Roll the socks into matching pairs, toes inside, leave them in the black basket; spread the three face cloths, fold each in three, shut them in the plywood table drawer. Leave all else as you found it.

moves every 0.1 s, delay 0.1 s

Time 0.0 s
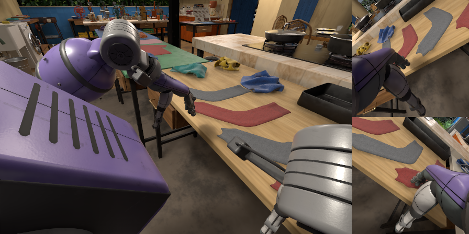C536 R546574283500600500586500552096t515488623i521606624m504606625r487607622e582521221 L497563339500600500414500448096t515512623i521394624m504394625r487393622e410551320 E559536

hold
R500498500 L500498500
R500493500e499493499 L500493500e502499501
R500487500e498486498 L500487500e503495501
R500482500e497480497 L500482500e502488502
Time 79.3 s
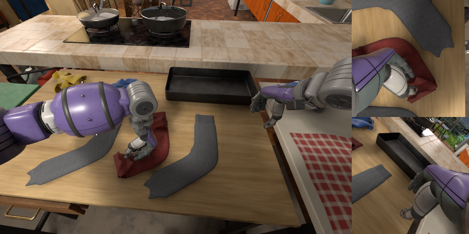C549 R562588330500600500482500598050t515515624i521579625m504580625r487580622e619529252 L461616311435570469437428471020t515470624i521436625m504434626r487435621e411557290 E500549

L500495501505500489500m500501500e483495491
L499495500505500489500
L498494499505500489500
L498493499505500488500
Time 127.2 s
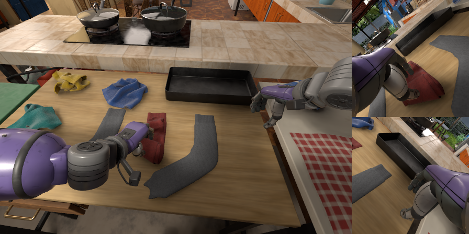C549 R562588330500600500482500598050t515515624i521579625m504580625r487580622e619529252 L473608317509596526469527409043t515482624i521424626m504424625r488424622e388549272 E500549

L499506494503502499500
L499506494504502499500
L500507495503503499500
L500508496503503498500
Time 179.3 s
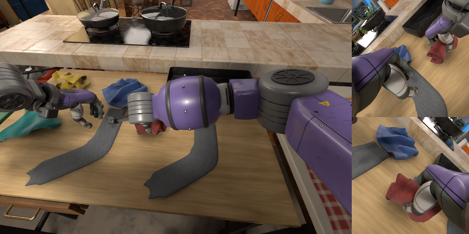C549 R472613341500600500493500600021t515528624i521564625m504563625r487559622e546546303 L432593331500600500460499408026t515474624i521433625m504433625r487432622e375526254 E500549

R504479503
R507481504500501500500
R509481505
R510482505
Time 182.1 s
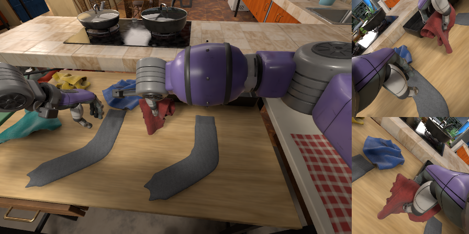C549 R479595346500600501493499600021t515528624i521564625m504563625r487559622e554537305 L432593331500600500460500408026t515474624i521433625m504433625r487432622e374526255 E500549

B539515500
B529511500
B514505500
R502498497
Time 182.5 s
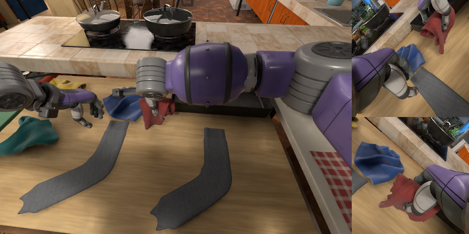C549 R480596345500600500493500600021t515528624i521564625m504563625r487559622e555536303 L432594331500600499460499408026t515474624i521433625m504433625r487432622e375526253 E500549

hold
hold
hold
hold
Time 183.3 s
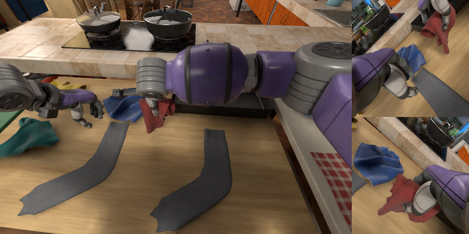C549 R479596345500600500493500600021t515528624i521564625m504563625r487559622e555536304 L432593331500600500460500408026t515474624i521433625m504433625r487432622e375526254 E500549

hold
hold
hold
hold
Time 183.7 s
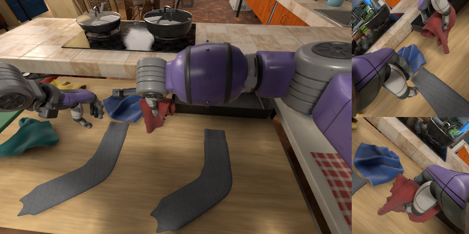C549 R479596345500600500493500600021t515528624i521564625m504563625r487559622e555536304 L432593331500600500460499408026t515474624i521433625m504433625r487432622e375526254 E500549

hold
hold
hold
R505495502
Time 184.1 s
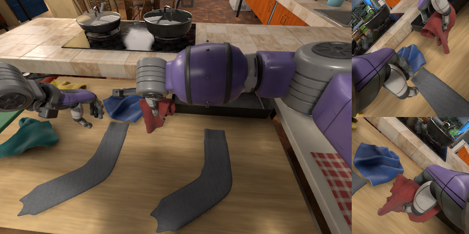C549 R479596345500600500493500600021t515528624i521564625m504563625r487559622e555536304 L432593331500600499460499408026t515474624i521433625m504433625r487432622e375526254 E500549

R511489504501501500500
R514485506501502500500
R515483507501502500500
R516483507501502500500
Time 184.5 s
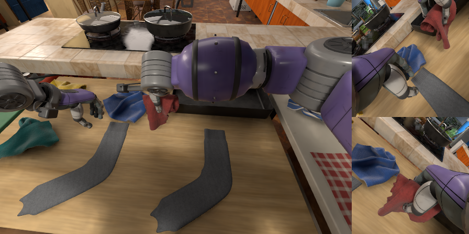C549 R483592347500600501495499600021t515528624i521564625m504563625r487559622e558534303 L432593331500600500460499408026t515474624i521433625m504433625r487432622e375526254 E500549

R518482508501502500500
R520483510501502500500
R521485511501502500500
R523488512502502500500
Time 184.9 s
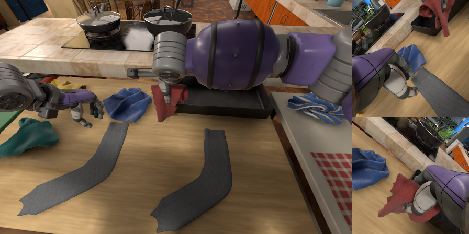C549 R491584351500600503498497600021t515528624i521564625m504563625r487559622e564530302 L432593331500600500460500408026t515474624i521433625m504433625r487432622e375526254 E500549

R523492512502502500500
R525496514501502500500
R526499516501502500500
R527500518502502500500
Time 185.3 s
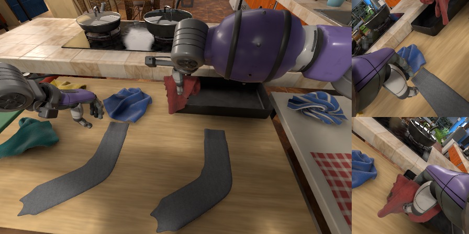C549 R502581356500600505501495600021t515528624i521564625m504563625r487559622e572528300 L432593331500600500460500408026t515474624i521433625m504433625r487432622e375526254 E500549

R530500519502501500500
R530500520502501500500
R530500521502501500500
R530500523502501500500
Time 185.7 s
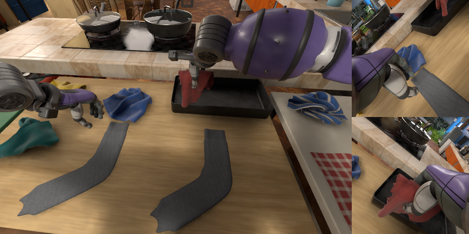C549 R514580365500600508503492600021t515528624i521564625m504563625r487559622e579529297 L432593331500600500460500408026t515474624i521433625m504433625r487432622e375526254 E500549

R530500523502501500500
R530500523503501500500
R528500522503501500500
R526500521502501499500
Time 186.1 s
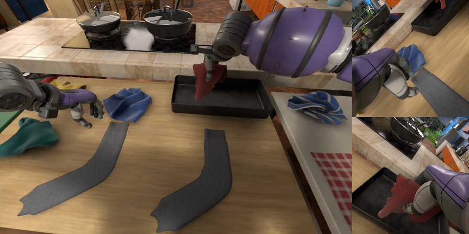C549 R527581375500599511504489599021t515528624i521564625m504563625r487559622e583530295 L432593331500600500460500408026t515474624i521433625m504433625r487432622e375526254 E500549

R526500520502502499500
R523500519502502500500
R521500518502501500500
R518502516
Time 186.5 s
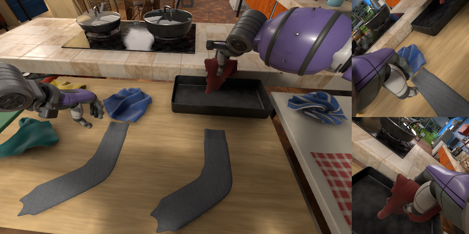C549 R539581384501599514507486599021t515528624i521564625m504563625r487559622e584530294 L432593331500600500460499408026t515474624i521433625m504433625r487432622e375526254 E500549

R516506515
R514512513
R513517512
R511520511
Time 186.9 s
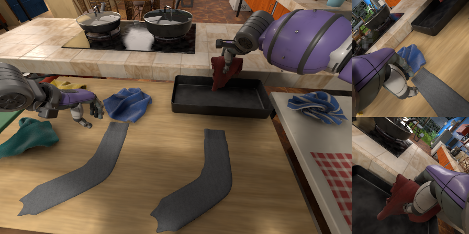C549 R546583390501599514507486599021t515528624i521564625m504563625r487559622e583532295 L432593331500600500460499408026t515474624i521433625m504433625r487432622e375526254 E500549

R509520510
R508519509
R507516507
R504509504
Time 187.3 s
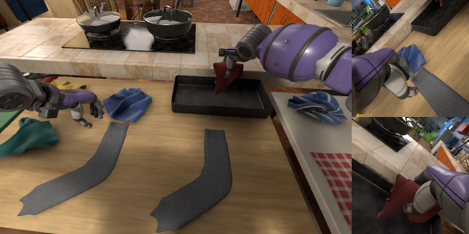C549 R550592395501599514507486599021t515528624i521564625m504563625r487559622e580537296 L432593331500600500460499408026t515474624i521433625m504433625r487432622e375526254 E500549

hold
hold
hold
hold
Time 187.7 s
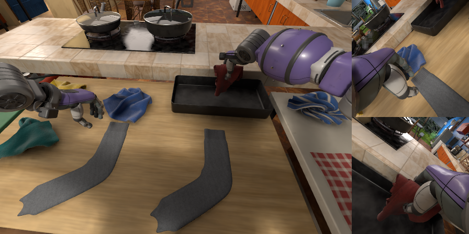C549 R551594396501599515507485599021t515528624i521564625m504563625r487559622e579538296 L432593331500600500460499408026t515474624i521433625m504433625r487432622e375526254 E500549

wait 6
R500502503501500500500
R501504506
R500505508501500500500
R500505508502500500500
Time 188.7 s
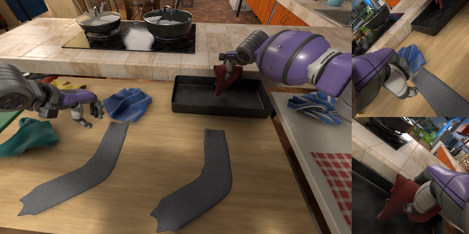C549 R551595398501599516507484599021t515528624i521564625m504563625r487559622e578539297 L432593331500600500460499408026t515474624i521433625m504433625r487432622e375526254 E500549

R501506507502500500500
R501507506502500500500
R500508505502501500500
R500508504502501500500
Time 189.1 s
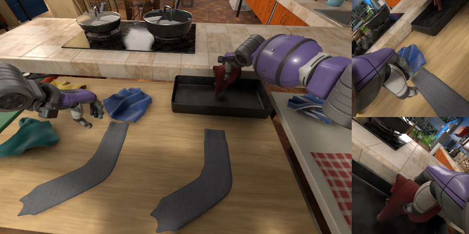C549 R552599401501598519507481598021t515528624i521564625m504563625r487559622e574541298 L432593331500600500460499408026t515474624i521433625m504433625r487432622e375526254 E500549

R500509502501500500500
R500510499
R501512497498500500500
R501512495
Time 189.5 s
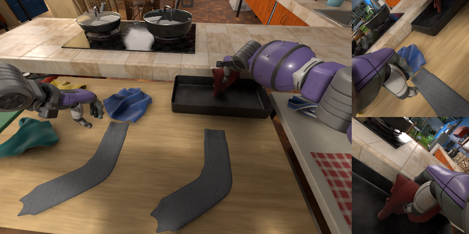C549 R552602401501598519507481598021t515528624i521564625m504563625r487559622e573543298 L432593331500600500460499408026t515474624i521433625m504433625r487432622e375526254 E500549

R500511494498500500500
R500511493497500500500
R500510493496500500500
R500510493495500500500
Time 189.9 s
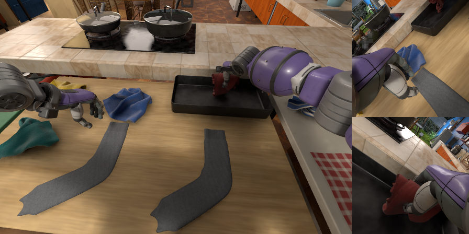C549 R552607398501599515507485599021t515528624i521564625m504563625r487559622e573545298 L432593331500600500460499408026t515474624i521433625m504433625r487432622e375526254 E500549

R500508494495500501500
R499508494495500501500
R499507493496500500500
R500507493496500500500
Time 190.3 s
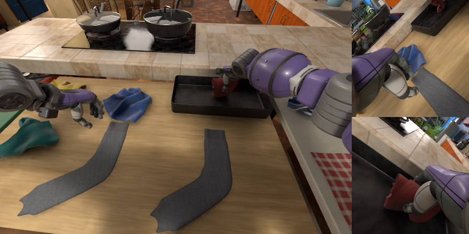C549 R551611395500600508507492599021t515528624i521564625m504563625r487559622e572546298 L432593331500600500460499408026t515474624i521433625m504433625r487432622e375526254 E500549

R500506493495500500500
R499506494495500501500
R499506494495500501500
R500506495496500500500
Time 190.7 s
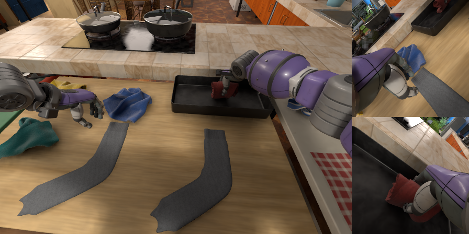C549 R551614392499600501507499600021t515528624i521564625m504563625r487559622e572547298 L432593331500600500460499408026t515474624i521433625m504433625r487432622e375526254 E500549

R500505495496500500500
R500505495496500500500
R500504496496500500500
R500504496496500500500
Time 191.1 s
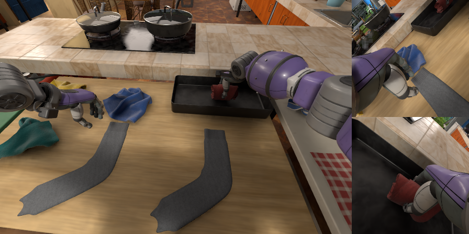C549 R551616390499600495507505600021t515528624i521564625m504563625r487559622e571547298 L432593331500600500460499408026t515474624i521433625m504433625r487432622e375526254 E500549

R500504497496500500500
R500503497496500500500
R499502497497500500500
R500502497498500500500
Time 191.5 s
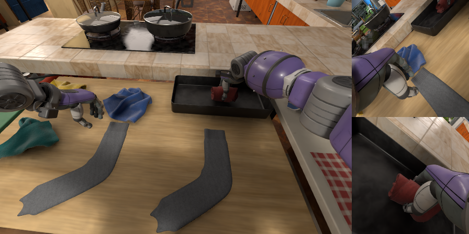C549 R551618388499599489507511599021t515528624i521564625m504563625r487559622e568548299 L432593331500600499460499408026t515474624i521433625m504433625r487432622e375526254 E500549

R500502498498500500500
R500502498498500500500
R500501499498500500500
hold
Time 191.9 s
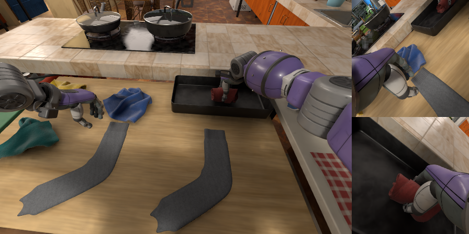C549 R551619387499599486507514599021t515528624i521564625m504563625r487559622e567548299 L432593331500600499460499408026t515474624i521433625m504433625r487432622e375526254 E500549

hold
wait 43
Rt500497501i500503501m500503501r500503500
R500500500501500500500t500487501i500514501m500514502r500516501
Rt500478500i500524500m500519501r500528500
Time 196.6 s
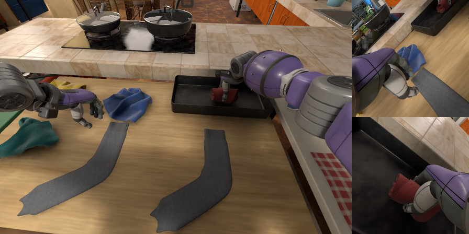C549 R551619387499599485507515599022t515527624i521565626m504564625r487560622e566548299 L432593331500600500460499408026t515474624i521433625m504433625r487432622e375526254 E500549

R500501500501500500500t500478499i500523499m500522499r501524500
R500501500502500500500m500516499
Ri500508499r500508499
R500500500501500500500i500505499
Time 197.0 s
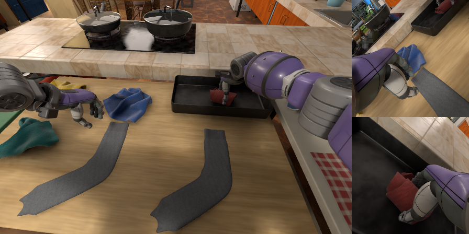C549 R551619387499599488507512599070t515504624i521590626m504588625r488587623e568548299 L432593331500600500460499408026t515474624i521433625m504433625r487432622e375526254 E500549

R500500500501500500500
R500500501502500500500
hold
R500501500501500500500i500498501
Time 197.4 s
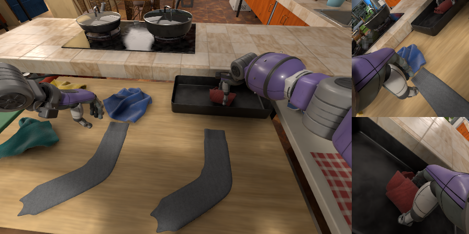C549 R551619387499600490507510599077t515501624i521595625m504592626r487592622e570548298 L432593331500600500460499408026t515474624i521433625m504433625r487432622e375526254 E500549

R500501500502500500500
Ri500498501
R500500500501500500500
R500500500502500500500i500499500
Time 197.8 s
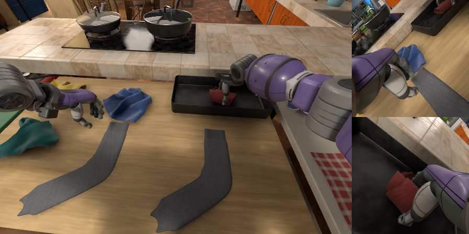C549 R551619387499600492507508599076t515501624i521593626m504592626r487592622e571548298 L432593331500600500460499408026t515474624i521433625m504433625r487432622e375526254 E500549

hold
R500500500501500500500
R500500500501500500500
hold
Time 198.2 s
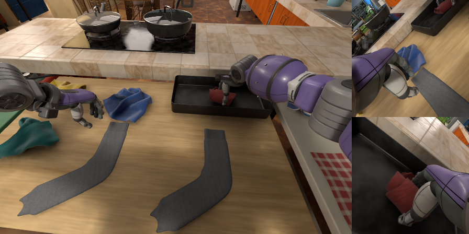C549 R551619388499600494507506600075t515501624i521592626m504592626r487592622e572548297 L432593331500600500460499408026t515474624i521433625m504433625r487432622e375526254 E500549

R500501500501500500500
hold
hold
hold
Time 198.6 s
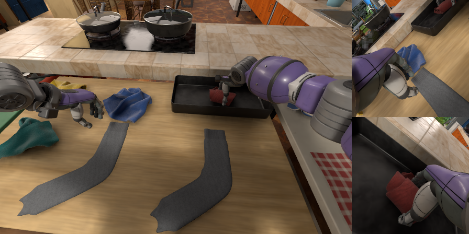C549 R551619388499600496507505600075t515501624i521592626m504592626r487592622e573549297 L432593331500600500460499408026t515474624i521433625m504433625r487432622e375526254 E500549

R500493500
R500485500501500500500
R500480500
R500480499501500500500
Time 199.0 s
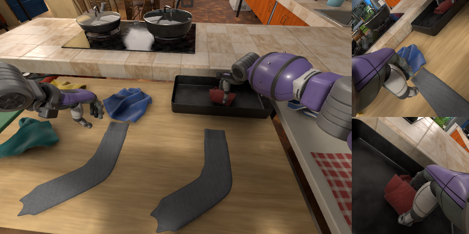C549 R551615388499600497507503600075t515501624i521592626m504592626r487592622e574547297 L432593331500600500460499408026t515474624i521433625m504433625r487432622e375526254 E500549

R500478500502500500500
R500476500
R501475500501499500500
R500475498502499500500
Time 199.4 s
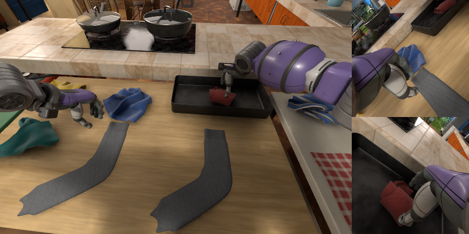C549 R551604388500600499507501600075t515501624i521592626m504592626r487592622e579541296 L432593331500600499460499408026t515474624i521433625m504433625r487432622e375526254 E500549

R500474493
R501472488
R503473482
R503477478
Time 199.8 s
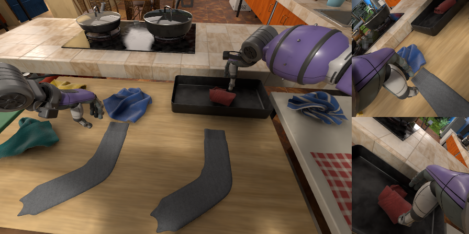C549 R552592383500600501506499600075t515501624i521592626m504592626r487592622e587535292 L432593331500600499460499408026t515474624i521433625m504433625r487432622e375526254 E500549

R504484477
R505491477e518490488
R506496476e518493486
R508496475499500500500
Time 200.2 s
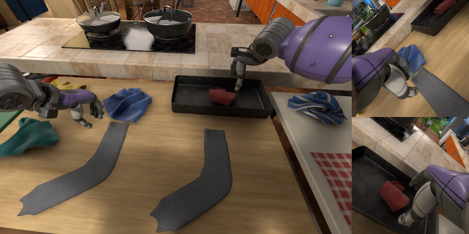C549 R553587374500600501506499600075t515501624i521592626m504592626r487592622e594531287 L432593331500600499460499408026t515474624i521433625m504433625r487432622e375526254 E500549

R510497476
R511498476
R511498476
R511498477
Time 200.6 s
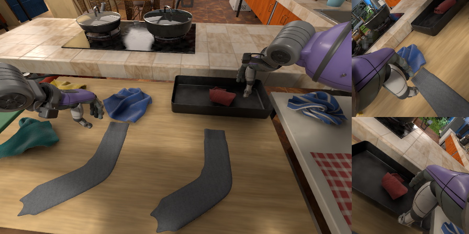C549 R558586363500600500507500600075t515501624i521592626m504592626r487592622e602531280 L432593331500600499460499408026t515474624i521433625m504433625r487432622e375526254 E500549

R512499478
R512500479
R511500481
R509500484
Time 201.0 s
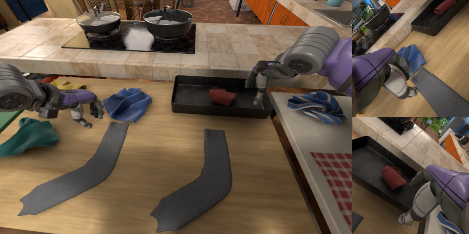C549 R563586353500600500506500600075t515501624i521592626m504592626r487592622e609530271 L432593331500600499460499408026t515474624i521433625m504433625r487432622e375526254 E500549

R504500491
R501500497
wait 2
B499501500
B497505500
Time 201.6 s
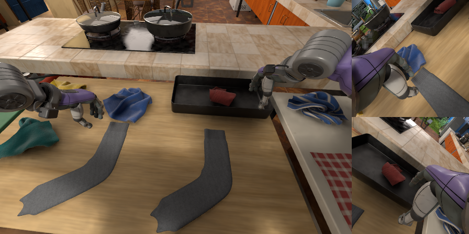C549 R565586350500600500506500600075t515501624i521592626m504592626r487592622e612530267 L432593331500600499460499408026t515474624i521433625m504433625r487432622e375526254 E500549

B493511500
B490517500
B487522500
B484526500
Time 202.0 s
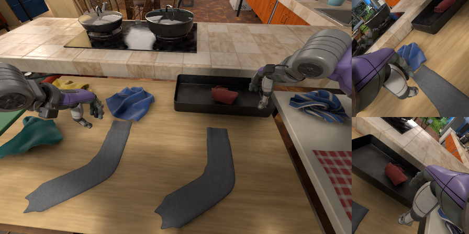C549 R565586350500600500506500600075t515501624i521592626m504592626r487592622e611530267 L432593331500600499460499408026t515474624i521433625m504433625r487432622e375526254 E500549

B482530500
B480533500
B479534500
B478536500
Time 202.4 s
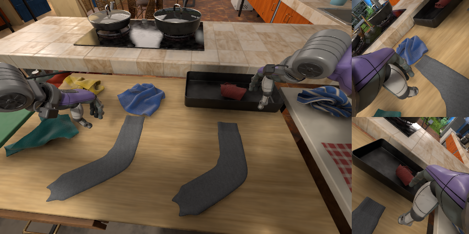C549 R565586350500600500506500600075t515501624i521592626m504592626r487592622e611530267 L432593331500600499460499408026t515474624i521433625m504433625r487432622e375526254 E500549

B478536499
B479535499
B480532500
B482529500
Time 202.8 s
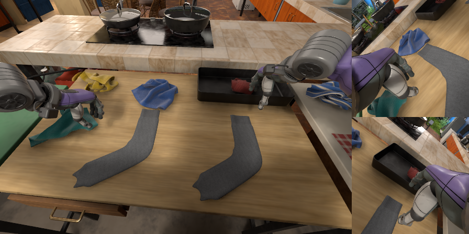C549 R565586350500600500506500600075t515501624i521592626m504592626r487592622e612530267 L432593331500600500460500408026t515474624i521433625m504433625r487432622e375526254 E500549

B484526500
B487522500
B490518500
B493512500
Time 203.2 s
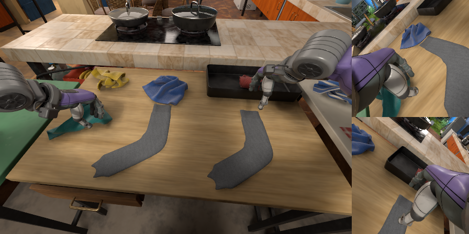C549 R565585350500600500506500600075t515501624i521592626m504592626r487592622e612530267 L432593331500600500460500408026t515474624i521433625m504433625r487432622e375526254 E500549

B496506500
hold
hold
hold
